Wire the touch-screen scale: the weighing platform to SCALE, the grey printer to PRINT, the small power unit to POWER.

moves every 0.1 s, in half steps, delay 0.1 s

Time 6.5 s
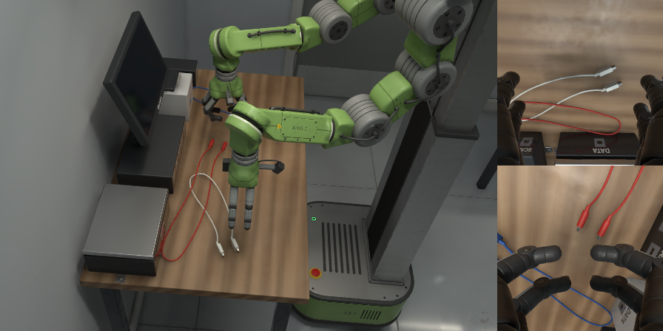C547 R495749529500600500401500483027t518476630i518518629m482518629r482482629e565685562 L508740445500600500495500400126t518574647i518426647m482426647r482574647e578696473

R505520484500536500500
R505522486500536502500 L502500500500500500500
R503520486498536502500
R503518486498534500500 L502498502
R504518488500530500500
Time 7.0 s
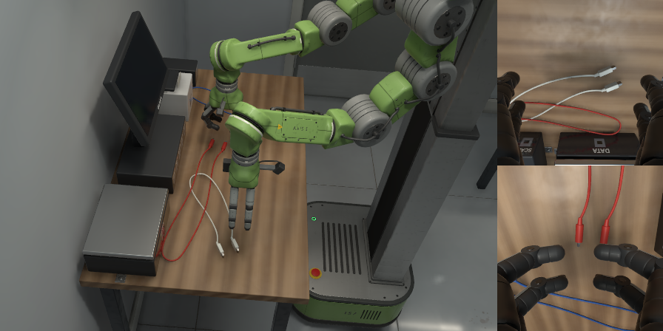C547 R495755524500600500402500518027t518478631i518521631m482521631r482479631e564685559 L509741445500600500495500400126t518574647i518426647m482426647r482574647e579696473

R504514492500526502500
R504510494498520502500
R504510494498518500500
R504508494500518500500
R502504496
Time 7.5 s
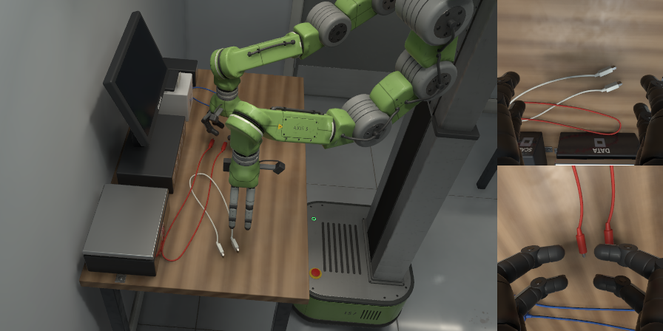C547 R496759522500600500408500539028t518478631i518522631m482522631r482478631e563684558 L509740445500600500495500400126t518574647i518426647m482426647r482574647e579696473

hold
hold
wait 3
R504498504 L504496502
hold
hold
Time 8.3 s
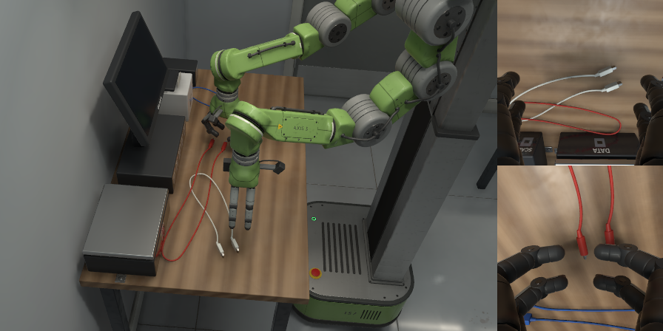C547 R496759521500600500409500542028t518478631i518522631m482522631r482478631e563684558 L509740445500600500495500400126t518574647i518426647m482426647r482574647e579696473

R502498502
hold
Rt500504500i500497500m500497500r500503500
R498502496t500503499i500497499m500497499r500503499
R494508488t500506498i500492497m500492497r500508497
R493514484t500500499i500498499m500499499r500501499
R491518484t500502499i500495498m500495498r500505498 L502498502
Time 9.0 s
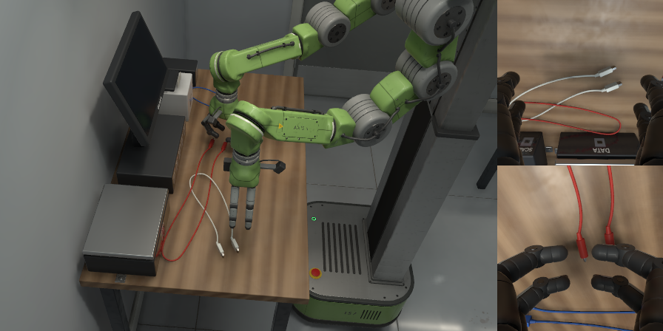C547 R495760520500600500409500542020t518482630i518518630m482518630r482482630e562684557 L509740445500600500495500400126t518574647i518426647m482426647r482574647e579696473

R493520484t500499502i500502502m500502502r500498502
R495520486t500500501i500499500m500498500r500502500
R496520492i500503502m500502502r500498502
R500520498i500502501m500502501r500498501
R504518502
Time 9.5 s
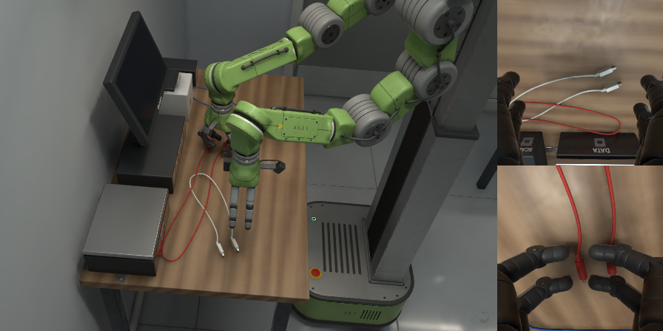C547 R493766516500600500409500542018t518482630i518516630m482516630r482484630e557683553 L509740445500600500495500400126t518574647i518426647m482426647r482574647e579696473

R506518502
R506514500
R508512500
R508510500
R508508500
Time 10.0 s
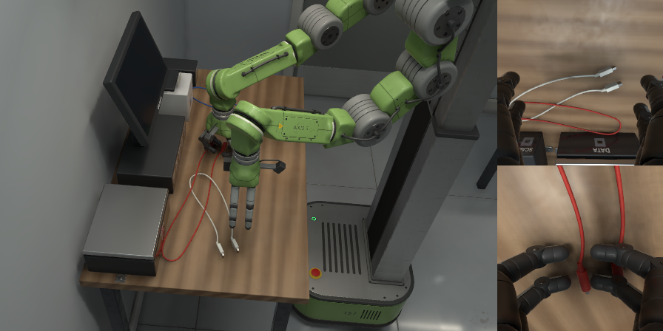C547 R493771516500600500409500542020t518482630i518518631m482518631r482482631e557684552 L509740445500600500495500400126t518574647i518426647m482426647r482574647e579696473

R508506500
R508504502
R506502502
hold
hold
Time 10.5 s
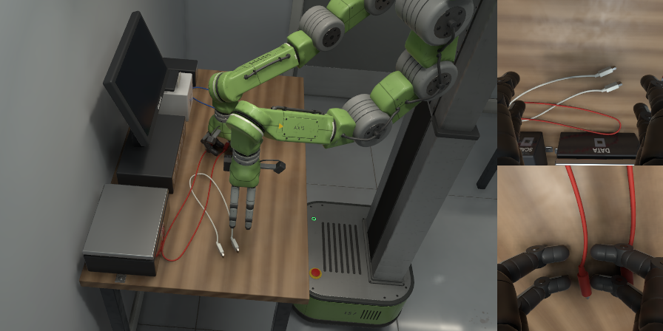C547 R495773515500600500409500542020t518482630i518518631m482518631r482482631e558685552 L509740445500600500495500400126t518574647i518426647m482426647r482574647e579696473

hold
hold
hold
hold
hold
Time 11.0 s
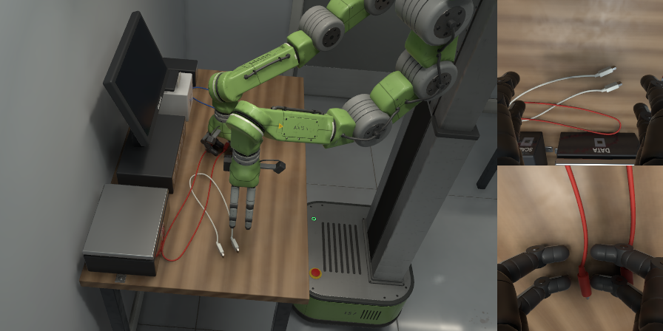C547 R495773515500600500409500542020t518482630i518518631m482518631r482482631e558685552 L509740445500600500495500400126t518574647i518426647m482426647r482574647e579696473

Rt500505501i500495500m500495500r500505500
hold
Rt500505500i500495500m500495500r500505500
Rt500504500i500495500m500495500r500505500
Ri500495500m500495500r500505500
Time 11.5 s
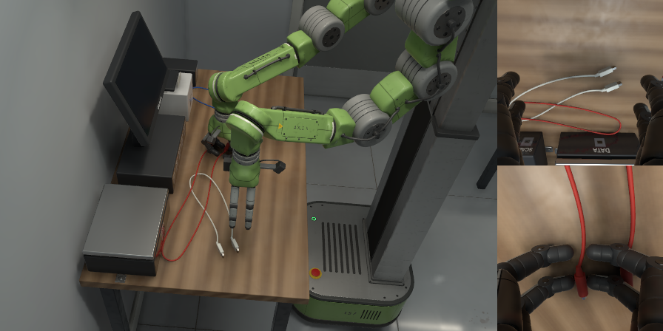C547 R495773515500600500409500542010t518487631i518514631m482514631r482486631e558685552 L509740445500600500495500400126t518574647i518426647m482426647r482574647e579696473

R502498502t500503500i500495500m500500499r500500499
R502498502t500503500i500495500r500500499
Rt500504500i500494500
Rt500504500i500494500
Rt500505499i500494499
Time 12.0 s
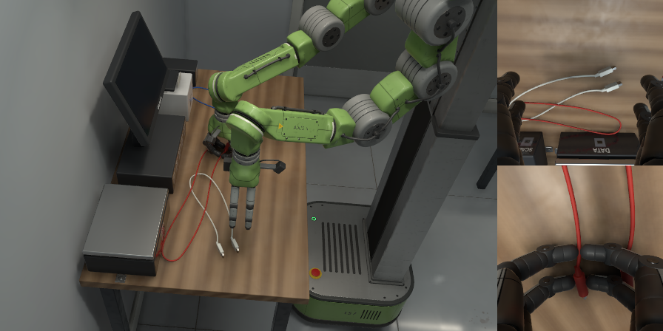C547 R495773515500600500409500542000t518491631i518508632m482513630r482487631e558685553 L509740445500600500495500400126t518574647i518426647m482426647r482574647e579696473

Rt500501498i500497498m500499500r500502499
Rt500504496i500493495m500495498r500505497
Rt500506495i500490493m500492496r500508496
Rt500507495i500489493m500491495r500509495
R502494502t500507496m500492496r500509496
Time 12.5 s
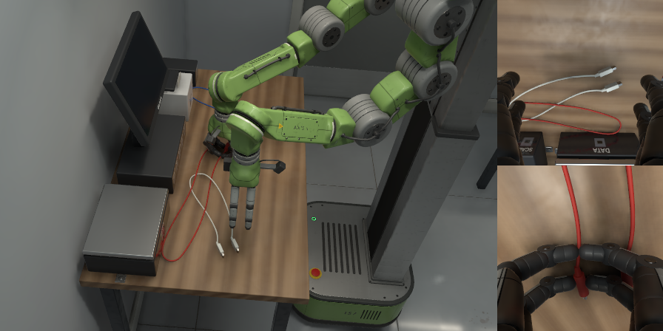C547 R495773515500600500409500542000t518492631i518507631m482512630r482488630e558685553 L509740445500600500495500400126t518574647i518426647m482426647r482574647e579696473

R502486502r500508496
R502478502
R502472502
R502460500
R504452502
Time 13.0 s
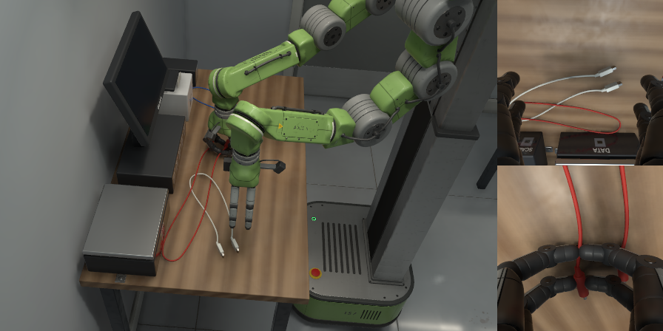C547 R495768515500600500409500542000t518492631i518506631m482512630r482489630e559684553 L509740445500600500495500400126t518574647i518426647m482426647r482574647e579695473

R502454502
R502466502
R502482502
hold
hold
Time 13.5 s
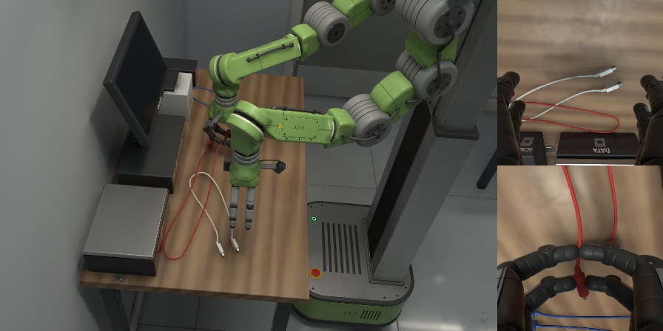C547 R495759515500600500409500542000t518492631i518506631m482512630r482489630e561682554 L509740445500600500495500400126t518574647i518426647m482426647r482574647e579695473

hold
hold
hold
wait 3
R499488524500494500500
R498476550500484500500t500510494i500484490m500487493r500513493
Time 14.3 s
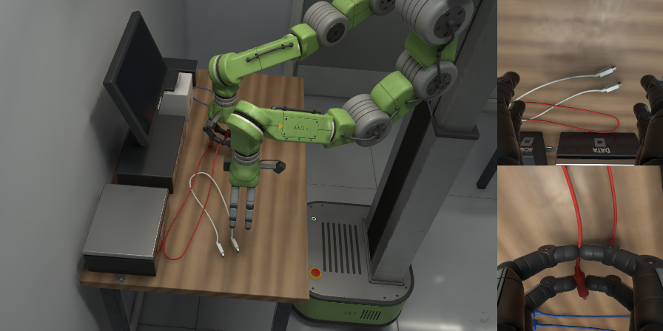C547 R495759516500600500409500541000t518493631i518506631m482512630r482489630e561682554 L509740445500600500495500400126t518574647i518426647m482426647r482574647e579696473

R495474582500466500500t500514489i500478483m500480487r500520487
R494476604500448500500t500515489i500476482m500479486r500521486
R492484614500432500500
R492492616502422500500r500521486
R490498614502418500500t500515489e507524540 Le498498500
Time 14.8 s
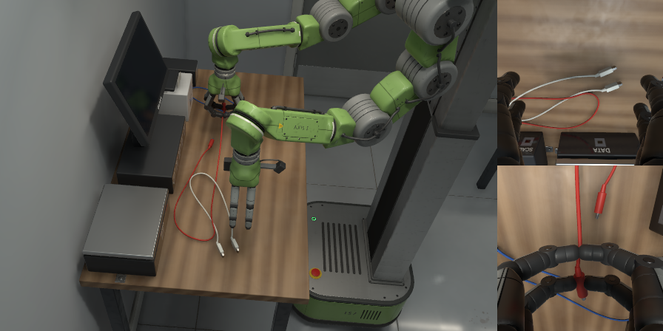C547 R493753541500600499400499496000t518493630i518506631m482511629r482489629e566685565 L509740445500600500495500400126t518574647i518426647m482426647r482574647e579695473

R490500612502416500500
R492500614502416500500
R492498614502416500500 L502498502
R492504614502418500500
R490510612502422500500
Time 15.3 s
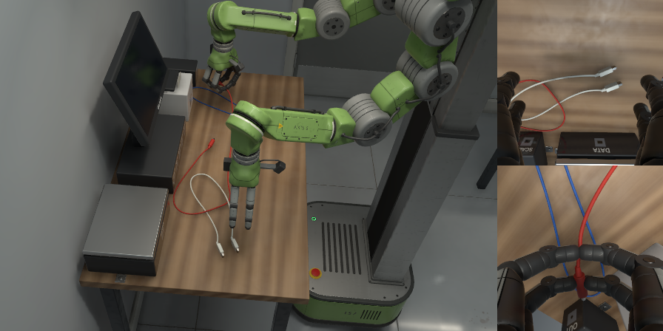C547 R490753572500600499433499426000t518494630i518506631m482511629r482489629e568690576 L509740445500600500495500400126t518574647i518426647m482426647r482574647e579695473

R492532606502434500500
R493552594502452502500
R495552572502470502500
R498542548502482500500
R501522524
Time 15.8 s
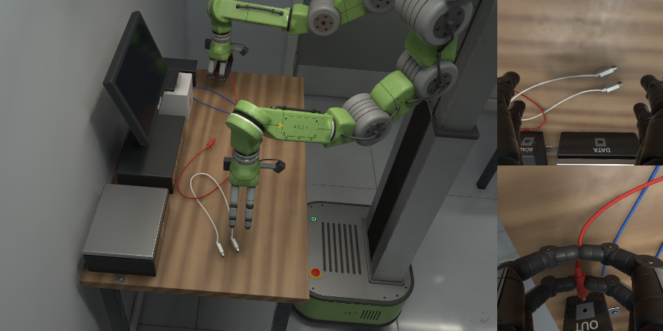C547 R488764597501600499475499403000t518494631i518505631m482511629r482489629e564693585 L509740446500600500495500400126t518574647i518426647m482426647r482574647e579695473

R502506506502498502500
hold
hold
hold
hold
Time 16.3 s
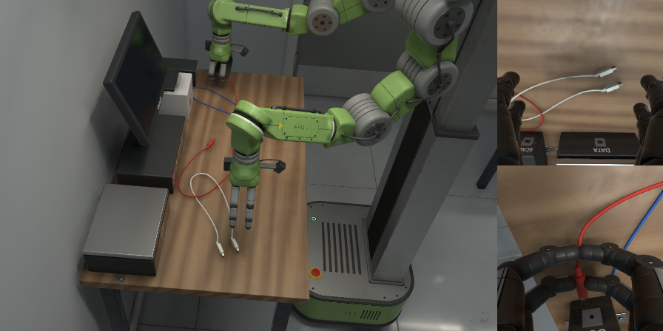C547 R488766599500600500477500403000t518494631i518505631m482511629r482489629e564694586 L509740445500600500495500400126t518574647i518426647m482426647r482574647e579695473

hold
R500500498
hold
R502498500r500522486
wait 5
R494498500500498500500
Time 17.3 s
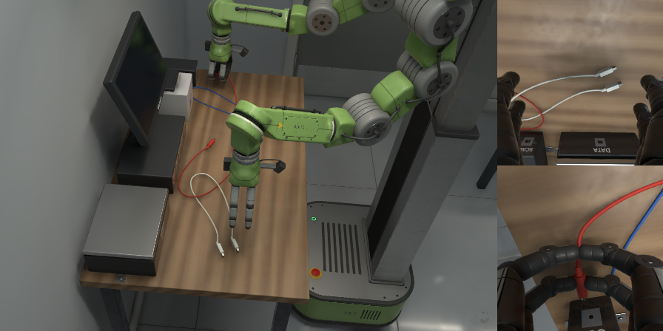C547 R488766599500600500477500403000t518494631i518505630m482511629r482489629e564694586 L509740445500600500495500400126t518574647i518426647m482426647r482574647e579695473

R488498500500496498500
R480498501500494496500
R474498501500492496500
R476498501
R480498501
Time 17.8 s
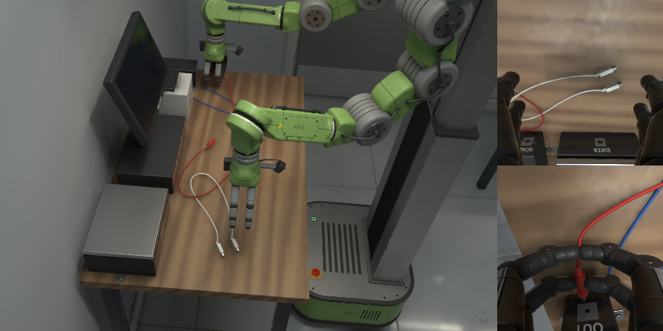C547 R483766599503600500481500402000t518494631i518505630m482511629r482489629e557690587 L509740445500600500495500400126t518574647i518426647m482426647r482574647e579695473

R484498501
R488498500
R492496500
R496496500
R496498502
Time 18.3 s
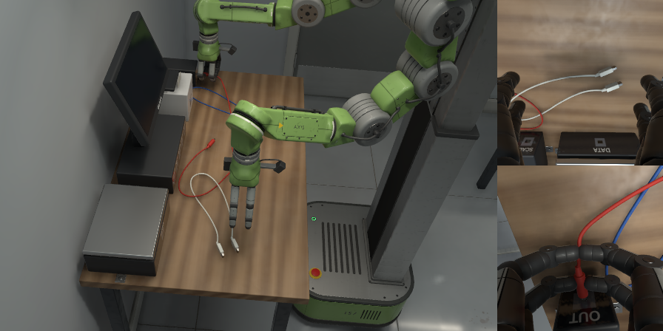C547 R479766599503600500482500402000t518494631i518505630m482511629r482489629e552688587 L509740445500600500495500400126t518574647i518426647m482426647r482574647e579695473

hold
hold
R498496500
hold
R492496500
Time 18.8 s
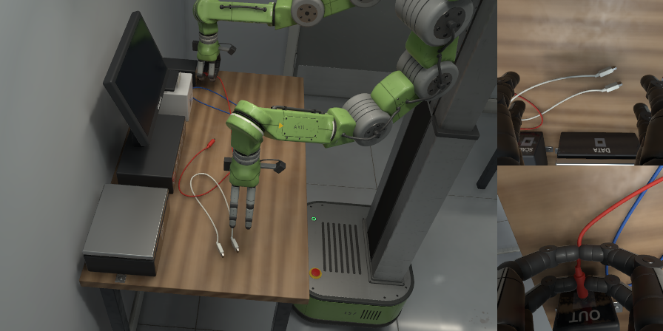C547 R479766599503600500482501402000t518494631i518505630m482511629r482489629e552687587 L509740445500600500495500400126t518574647i518426647m482426647r482574647e579695473

R486496501500500502500
R482496501500502504500
R480496501
hold
hold
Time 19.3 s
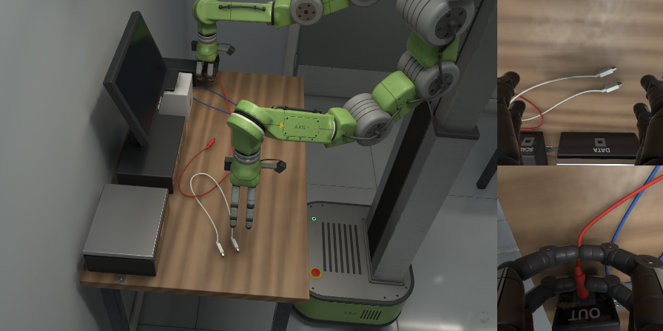C547 R477766599502600500481500402000t518494631i518505631m482511629r482489629e550686588 L509740445500600500495500400126t518574647i518426647m482426647r482574647e579695473

R494496502
R498498500
R500498500
R502500500
hold
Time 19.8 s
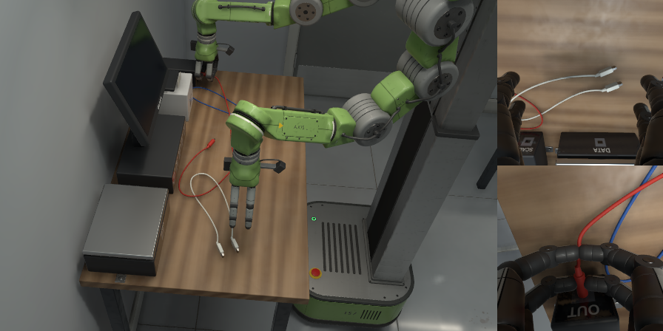C547 R477766599501600500481500402000t518494631i518505630m482511629r482489629e551687588 L509740445500600500495500400126t518574647i518426647m482426647r482574647e579695473

hold
R502500500
R504500500
hold
hold
R502500500t500512490i500481485m500482488r500518488
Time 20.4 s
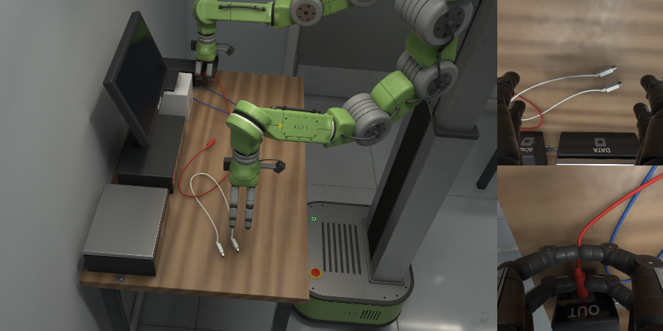C547 R477766599501600500481500402000t518494631i518505630m482511629r482489629e551687588 L509740445500600500495500400126t518574647i518426647m482426647r482574647e579695473

R500500500t500499497i500497494m500496495r500505495
Rt500484500i500516500m500512501r500488501
Rt500478501i500524501m500518502r500482502
R500498500t500479501i500525501m500519502r500481502
Rt500490500i500513500m500511501r500489501
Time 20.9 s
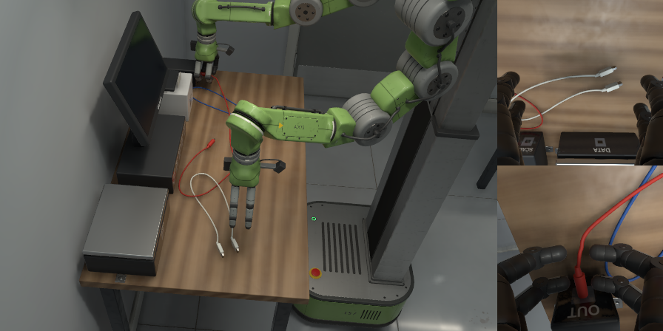C547 R477766599501600500481500402029t518476631i518521631m482523630r482477630e551687588 L509740445500600500495500400126t518574647i518426647m482426647r482574647e579695473

Rt500498500i500504500m500504500r500497500
hold
Rm500499500
R502496500
R504484500
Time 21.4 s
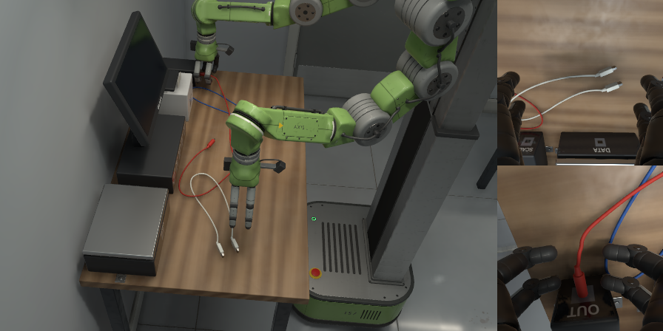C547 R477766599501600500481500402043t518471631i518529631m482529630r482471631e551687588 L509740445500600500495500400126t518574647i518426647m482426647r482574647e579695473

R504470500
R506462500
R508460500
R514456501
R518454501
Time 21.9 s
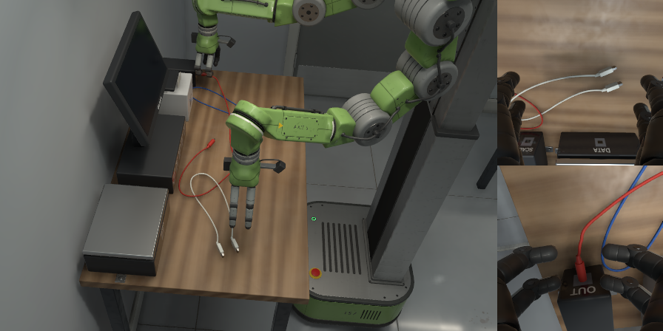C547 R478757599501600500481500402042t518471631i518529631m482529630r482471631e553687587 L509740445500600500495500400126t518574647i518426647m482426647r482574647e579695473

R514470501
hold
hold
hold
hold
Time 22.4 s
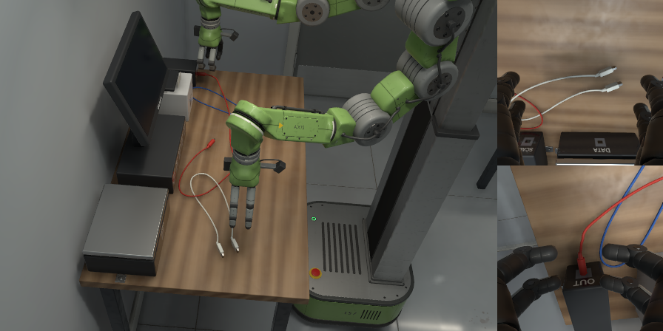C547 R480752599501600500481500402042t518471631i518529631m482529630r482471631e555686587 L509740445500600500495500400126t518574647i518426647m482426647r482574647e579695473

hold
hold
hold
hold
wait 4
R520492501500498500500 L500502512500508500500t500494500i500506500m500506500r500494500
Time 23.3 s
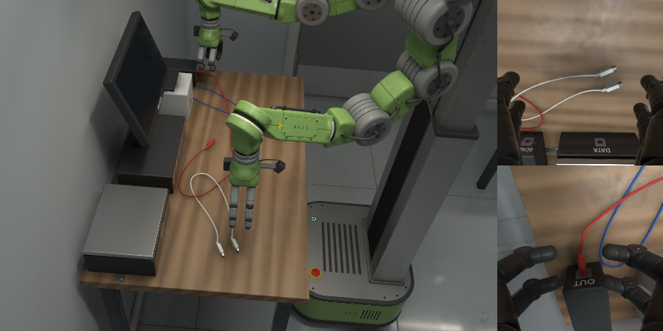C547 R480752599501600500481500402042t518471631i518529631m482529630r482471631e555686587 L509740445500600500495500400126t518574647i518426647m482426647r482574647e579695473

R540486501500496500500 L497504524500516500500t500489500i500511500m500511500r500489500
R562480502500494502500 L495504528500518500500t500489500i500512500m500512500r500488500
R578474503500492502500 L495504530500520500500t500491500i500511500m500511500r500489500
R584472503500490500500e570522495 L493506540500528500500t500494500i500511500m500511500r500489500e498500504
R582474505498490498500e534510497 L490510550500534502500t500495500i500511500m500511500r500489500e498510510
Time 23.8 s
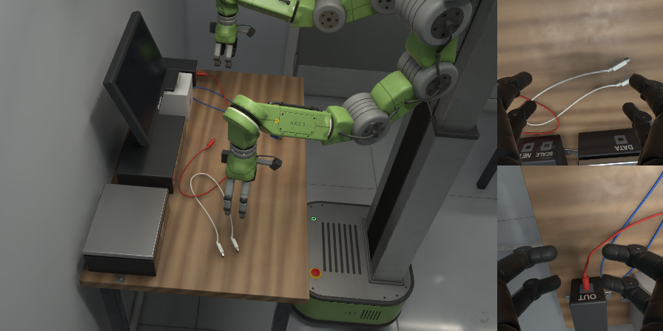C547 R494747599500600500486500401042t518471631i518529631m482529630r482471631e568690586 L507742452500600500479500402103t518560647i518441647m482441647r482559647e579696475

R582476505498492498500e566508492 L488512554500536502500t500495500i500511500m500511500r500489500
R580476505500492500500e570506491 L486510554502536500500t500493500i500511498m500511498r500489498
R566478502500492500500e554502492 L486510554502538500500t500492499i500511493m500511493r500489493
R548484502500494498500 L488512556500538500500t500491500i500512488m500512488r500488488
R526492501 L488512556500536500500t500491497i500512486m500512486r500488486
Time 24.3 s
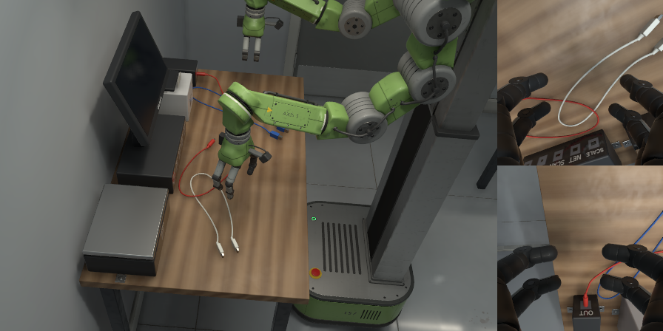C547 R514741600499600500494500400042t518471631i518529631m482529630r482471631e587693583 L504745467500600500446500416074t518550646i518460643m482460643r482540643e578698478

L488510554502536500500t500491494i500511490m500511490r500489490
L488512554502538500500t500491490i500511495m500511495r500489495
L486510554500538502500t500490488i500509499m500509499r500491499
L488510554500536502500t500489490i500505500m500505500r500495500
L490510554502536500500t500491494i500503500m500503500r500497500
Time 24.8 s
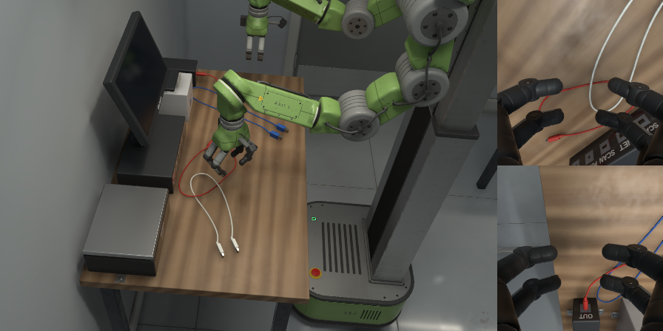C547 R516741600500600500495500400042t518471631i518529631m482529630r482471631e589693583 L500748482500600499420500440041t518533634i518476631m482476631r482524631e576699481

L490510554502536500500t500493498
L488510554500536500500t500493500
R502500500 L488510554500538500500t500495499i500503499m500503499r500497499
L488510554502538502500t500499500i500501500m500501500r500499500
L488510554502536502500t500500499i500503499m500503499r500497499
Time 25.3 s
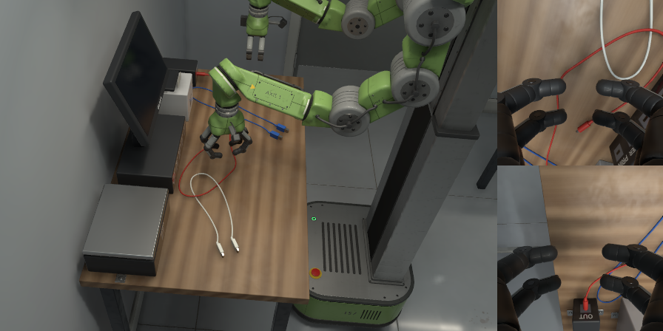C547 R516741600500600500495500400042t518471631i518529631m482529630r482471631e589693583 L496752498501600499404500472027t518522630i518479630m482479630r482521630e572699485

L488510554502536500500t500499500i500499500m500499500r500501500
L488510554502536500500
L488510554500538502500
L488510554500538502500
L488510552502536500500
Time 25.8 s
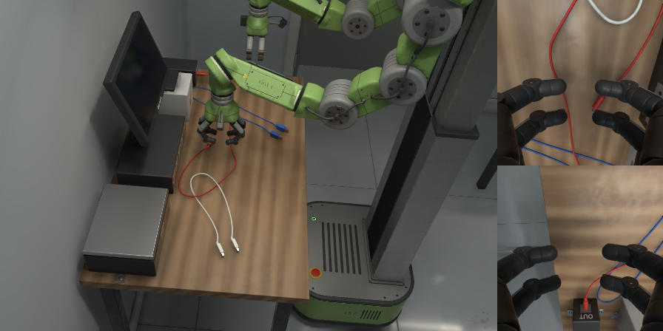C547 R516741600500600500495500400042t518471631i518529631m482529630r482471631e589693583 L492755513500600499400500508027t518521630i518479630m482479630r482521630e567699490

L488510552502536500500
L488510552500536502500
L490508542500530502500
L495504530502522500500
L495504526502518500500
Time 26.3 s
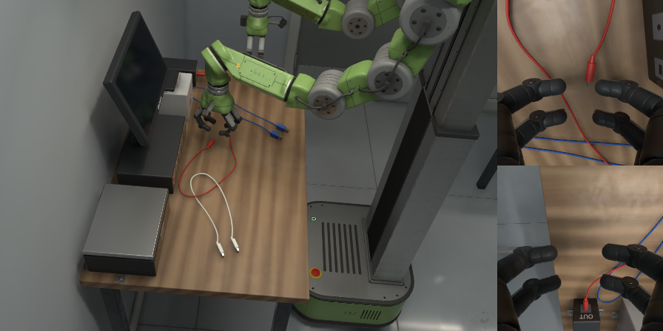C547 R516741600500600500495500400042t518471631i518529631m482529630r482471631e590693583 L489758526500600499408500539027t518521630i518478630m482478630r482522630e561697496

L495504524500516502500
L497502514500510502500
hold
L502498500
hold
hold
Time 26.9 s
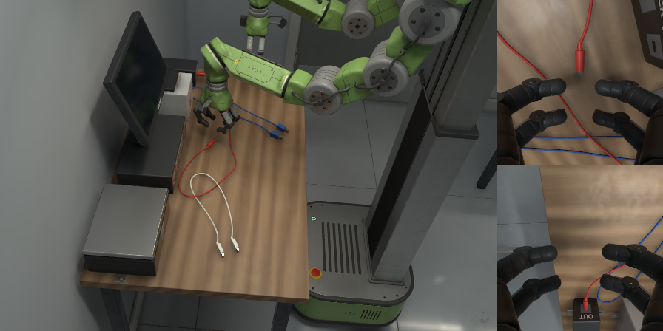C547 R516741600500600500495500400042t518471631i518529631m482529630r482471631e590693583 L488759530500600500412500548027t518521630i518478630m482478630r482522630e559696499

hold
L502498496
R502498498 L500498496
hold
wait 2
L498502488
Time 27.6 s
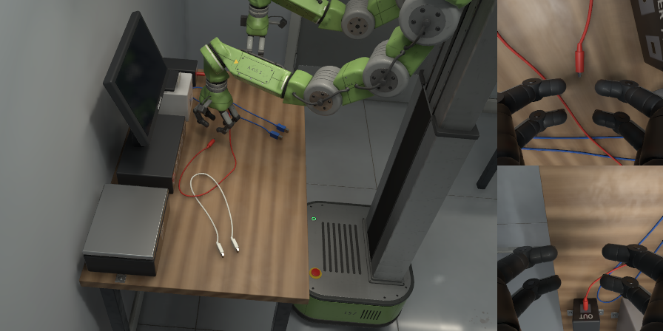C547 R516741600500600500495500400042t518471631i518529631m482529630r482471631e590693583 L488759530500600500412500548027t518521630i518478630m482478630r482522630e559696499

L493506478502498500500t500496499i500505498m500505498r500495498
L487510470t500498500i500502500m500502500r500498500
L485512465500498500500t500498499i500503499m500503499r500497499
L487514466t500494498i500509497m500509497r500491497
L489516470t500501500i500501500m500501500r500499500
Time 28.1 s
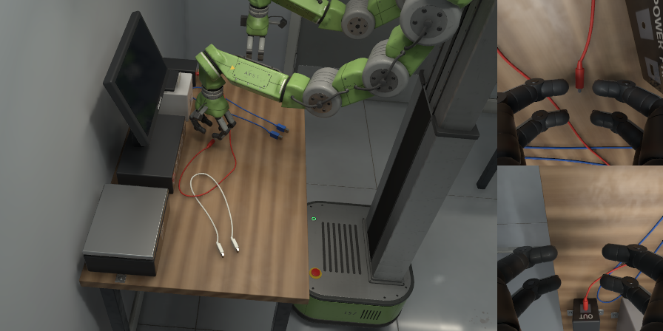C547 R516741600500600500495500400042t518471631i518529631m482529630r482471631e590693583 L485761524500600500411500546022t518519630i518481630m482481630r482519630e557696497

L491518480t500497499i500505498m500505498r500495498
L495520486t500502502i500496503m500496503r500504503
L500520492
L500520496
L502520498
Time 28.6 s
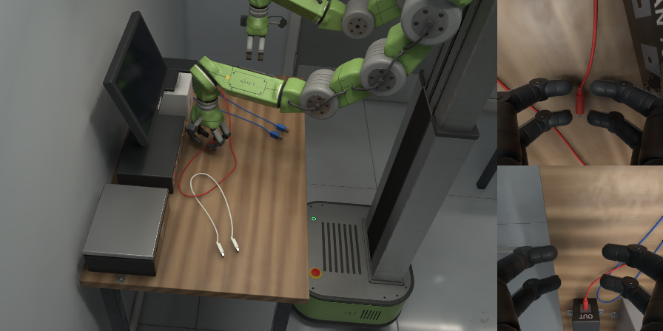C547 R516741600500600500495500400042t518471631i518529631m482529630r482471631e590693583 L482767519500600500411500546018t518517630i518483630m482483630r482517630e555696495

L502518498
L502516500
L502512500
L502508500
L502506498
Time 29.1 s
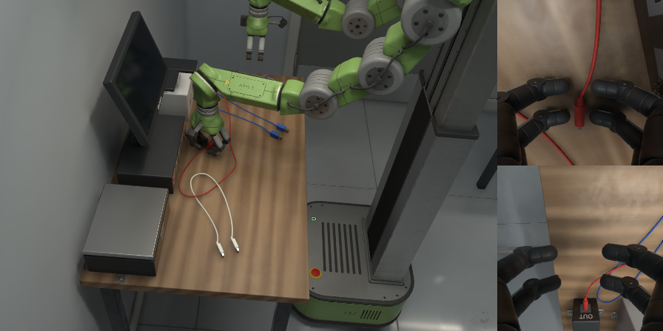C547 R516741600500600500495500400042t518471631i518529631m482529630r482471631e590693583 L482772519500600500411500546020t518518631i518482631m482482631r482518631e555696495

hold
hold
L500500496t500496500i500503500m500503500r500497500
L498498492t500494500i500505500m500505500r500495500
Lt500494500i500505500m500505500r500495500
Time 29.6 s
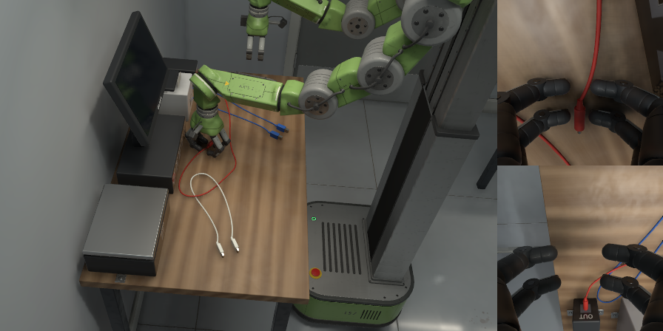C547 R516741600500600500495500400042t518471631i518529631m482529630r482471631e590693583 L482773519500600500411500546016t518516631i518483631m482483631r482517631e555696495

Li500505500m500505500r500495500
Lt500497500i500505500m500505500r500495500
Lt500497500i500505500m500500499r500499500
Lt500497499i500505499m500500499r500500499
Lt500496500i500505500
